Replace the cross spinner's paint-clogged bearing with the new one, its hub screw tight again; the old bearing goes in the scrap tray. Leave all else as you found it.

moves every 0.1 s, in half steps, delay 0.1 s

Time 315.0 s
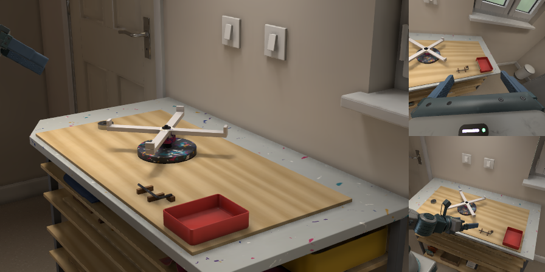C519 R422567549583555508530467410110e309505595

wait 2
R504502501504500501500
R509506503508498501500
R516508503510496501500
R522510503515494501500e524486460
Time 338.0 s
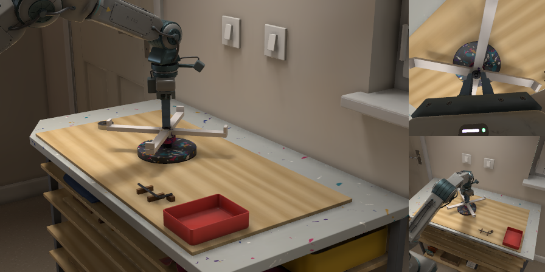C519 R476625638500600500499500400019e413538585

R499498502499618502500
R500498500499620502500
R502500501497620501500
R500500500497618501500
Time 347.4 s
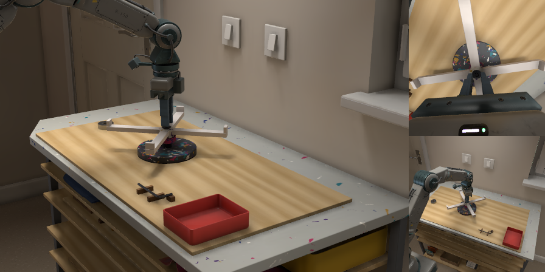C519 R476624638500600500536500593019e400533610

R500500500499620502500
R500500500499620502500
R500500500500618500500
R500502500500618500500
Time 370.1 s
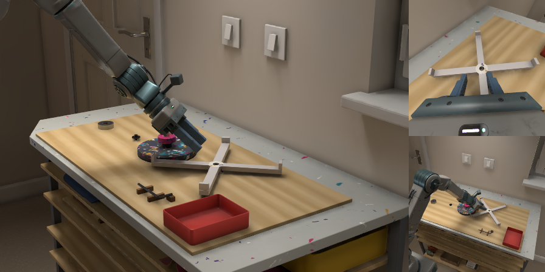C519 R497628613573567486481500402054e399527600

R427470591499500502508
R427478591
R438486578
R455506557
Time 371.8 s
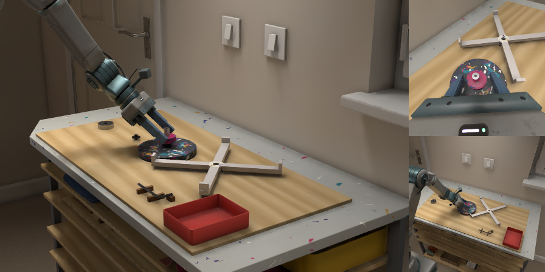C519 R478633637572568486481500402061e390526613

hold
hold
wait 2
R500500500500500500460
R500500500500500500460
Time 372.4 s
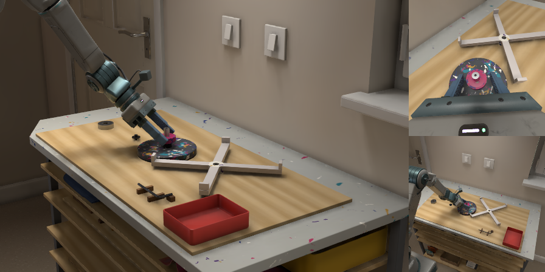C519 R478633638572568486481500402061e391526613

R500500500500500500460
R499500497500500500490
R499498497500500500490
R499498497500500500490
R499494497
R499490497
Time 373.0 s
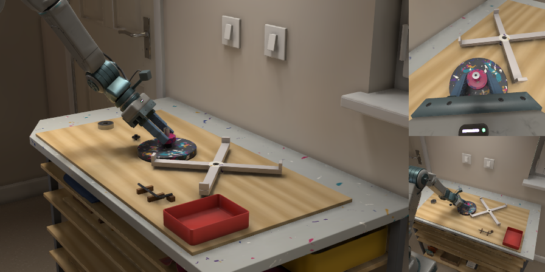C519 R478633638572568486481500402045e391526613

R499486497
R501480498
R501476498
R499474497
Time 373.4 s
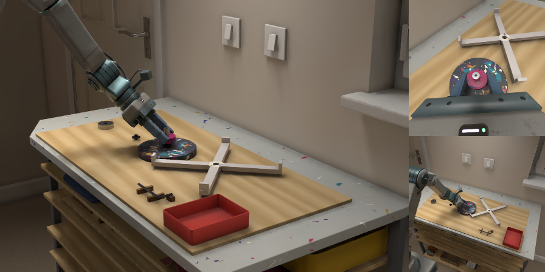C519 R478633638572568486481499402045e390526613

R499476497
R498470499
R498472499
R498476499
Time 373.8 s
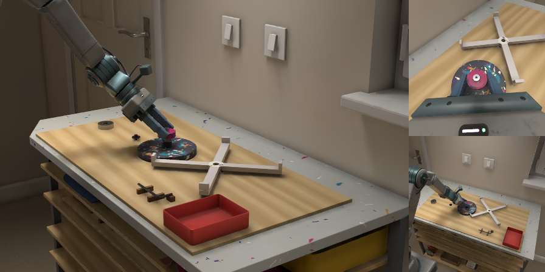C519 R478629638572568486481500402045e389524612

R498482499
R498480499
R498480499
R498480499
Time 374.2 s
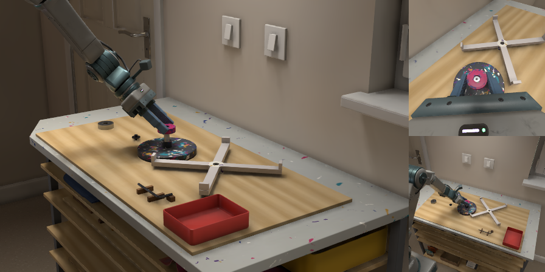C519 R478626638572568486481499402045e388522611

R496484499
R497490501
R497492501
R500496500
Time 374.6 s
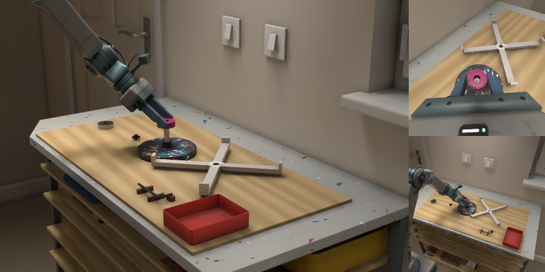C519 R478623637572567486481500402045e386521609

R500496500
hold
R500498500
hold
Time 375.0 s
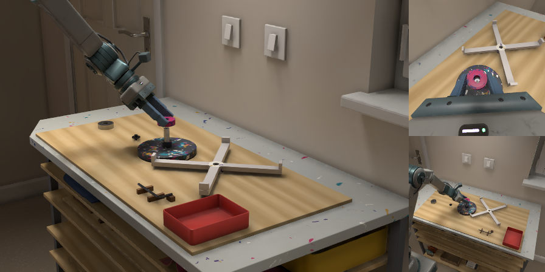C519 R478622638572568486481500402045e386520609

hold
R504486482500502500500
R509474461500506500500
R519482426500512500500
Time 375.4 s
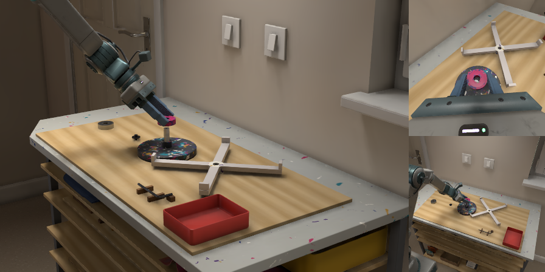C519 R478621636572568485480499402045e386520608

R525498401500518500500
R528508387500520500500
R529506383500522500500e518500466
R530506381500522500500e522502465
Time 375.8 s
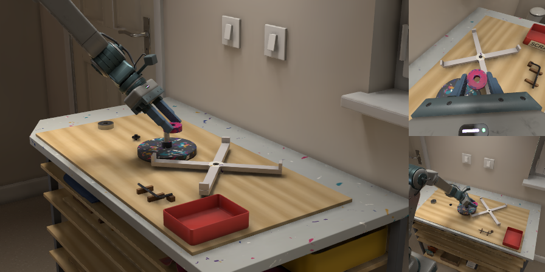C519 R483620614570568476468500405045e387518603

R529508379500520500500e522504467
R528508381498520499500
R527506383498520499500
R529506383500522500500
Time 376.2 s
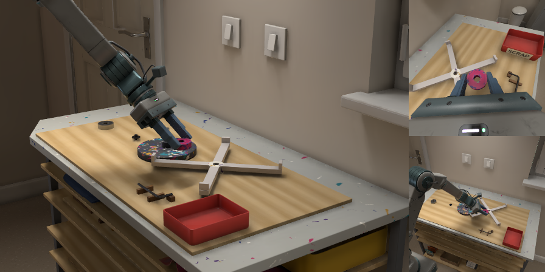C519 R489621589565568465453499412045e391519596

R528506381501522498500
R528508381501520498500
R527506383500520500500
R527508383500520500500
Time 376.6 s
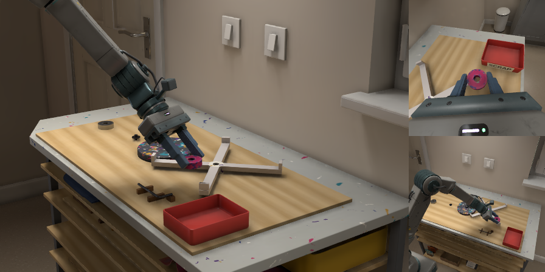C519 R495623564559568456440500420045e397522589

R527506384498520499500
R525508388498520499500
R524510398500518500500
R516522429500512500500
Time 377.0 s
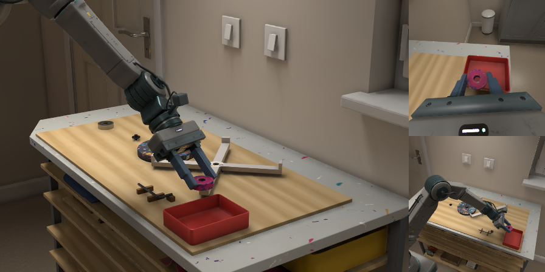C519 R500625539552567447429499430045e404527581

R509530461500506500500
R502522488
R501506496
hold
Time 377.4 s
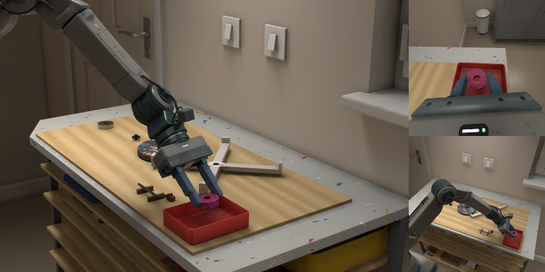C519 R502630532549568445426500433045e409532577

hold
R502514494500502500500
R502528488
R503540486500502500500e520526498
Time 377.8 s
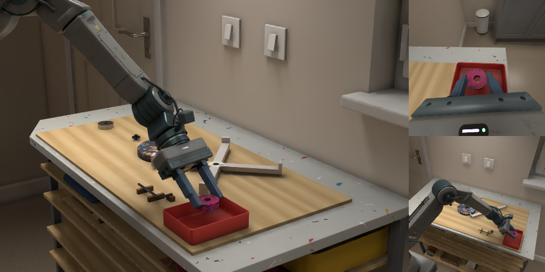C519 R502632531549568445426500433045e410533577

R503540491501502498500e521528501
R501536496
R500528500
R498514499
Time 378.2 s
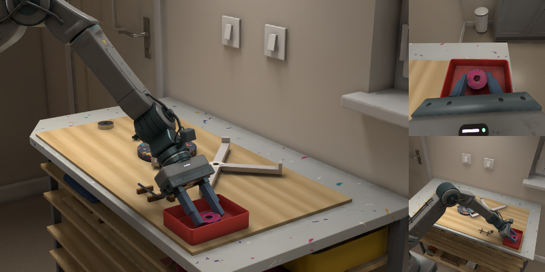C519 R503639529549568445425500434045e414539578

hold
R500500500
hold
R500500500500500500510
hold
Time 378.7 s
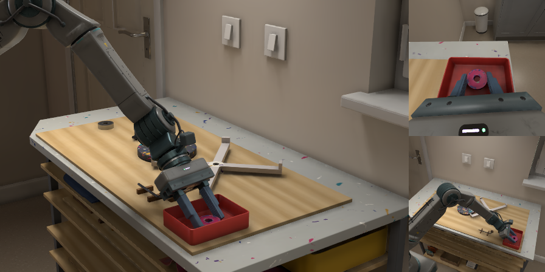C519 R503641529549567445425500434045e415540578

hold
hold
R500496500
R500474500
R498450506
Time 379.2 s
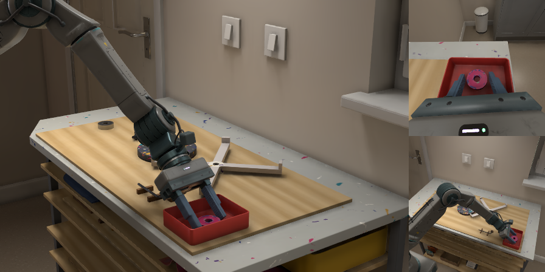C519 R503640529549567445425500434055e415540578

R488438530500492500500
R476444559499482502500
R466466588500474500500
R456488603500470500500e455458540
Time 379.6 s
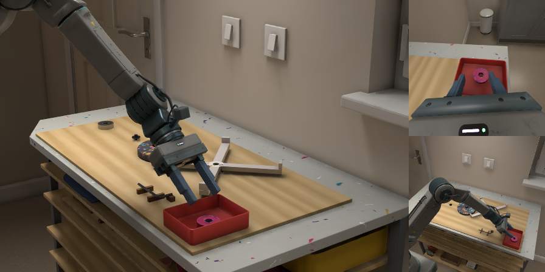C519 R500628537553567449431500428055e407531579

R451500612499468502500e456462531
R451500614500468500503e459464522
R451500612500468500500e461468514
R453500613500468500500e464472507
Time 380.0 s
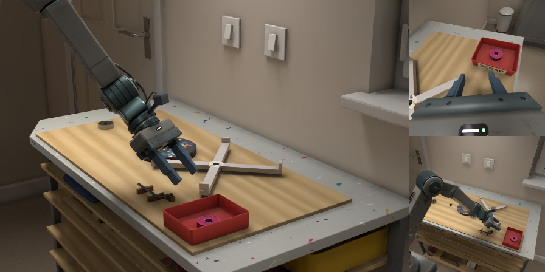C519 R490628561564567463450500414058e398522586

R451500612500468500500
R451500614500468500500
R451500614501468503500
R451500614501468503500
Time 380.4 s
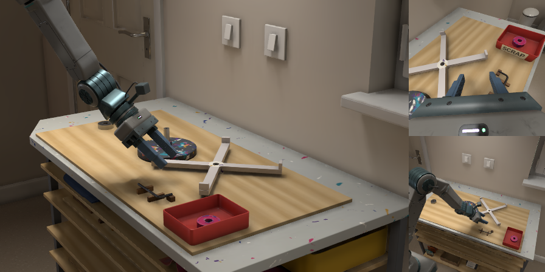C519 R479628586571567479472500404058e391517588

R451500614500466500500
R451500614500466500500
R449500614500468500500
R449500614500468500503
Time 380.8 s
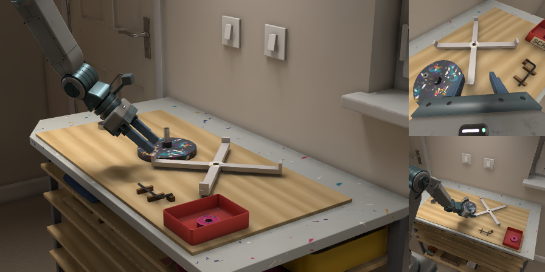C519 R469628610574568497496499400058e386514591

R449500614502466501500
R449500614502466501500
R449498614500468500500
R448500615500468500500
